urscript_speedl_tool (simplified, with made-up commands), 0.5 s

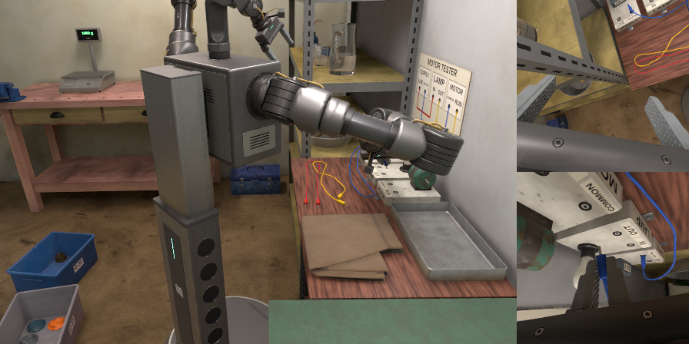R 428 549 1269, 46 67 58, -87 22 44, 11. L 88 202 1535, 57 79 23, -44 53 -72, 110. Base. Camera 672, -1 41 91, 100 3 0

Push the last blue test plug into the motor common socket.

right: speedl(in_tool([0.071, -0.030, 0.041, 0.07, -0.02, 0.54]), a=5)
right: rq_move(255)
left: speedl(in_tool([0.000, 0.000, 0.000, 0.00, 0.00, 0.00]), a=5)
left: rq_move(0)
set_base([0.000, 0.000, 0.000])
